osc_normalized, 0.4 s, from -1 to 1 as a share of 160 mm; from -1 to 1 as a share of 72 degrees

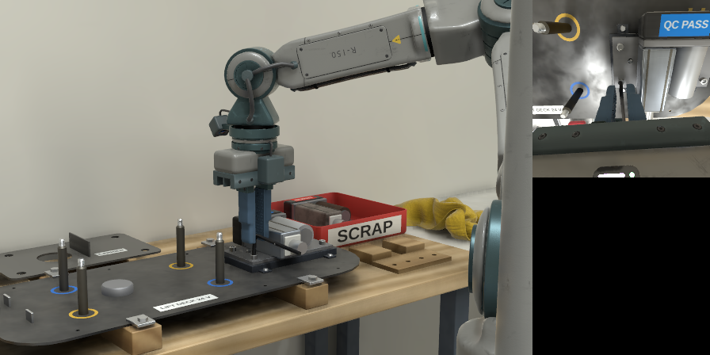R 543 36 886, 0 0 -100, 20 -98 0, 14. Camera -496 608 1192, 85 -49 -19, -49 -87 0

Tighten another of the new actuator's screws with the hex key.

[-0.057, -0.012, -0.007, 0.003, -0.008, 0.000, 0.65]
